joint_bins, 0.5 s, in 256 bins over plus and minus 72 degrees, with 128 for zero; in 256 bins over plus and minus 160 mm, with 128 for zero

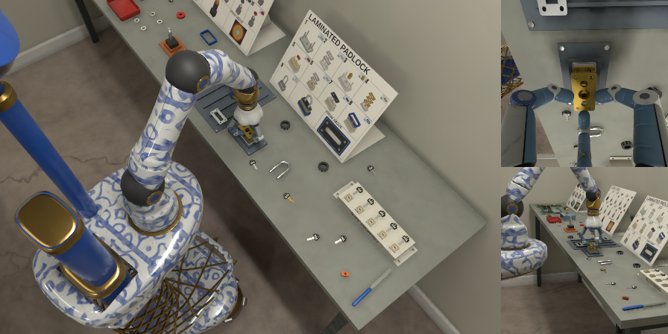R joints 10 29 10 116 -15 38 57, 465 -30 45, -3 -7 -100, 69 -72 3, 32, tips 0 -25 133, 21 12 132, -20 11 132. Torso joints 540. Base. Camera -172 -545 1285, 38 31 -87, 62 -78 0

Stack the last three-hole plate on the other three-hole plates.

128 129 128 128 128 127 128 32 128 128 128 128 128 128 128 128 128 128 128 128 128
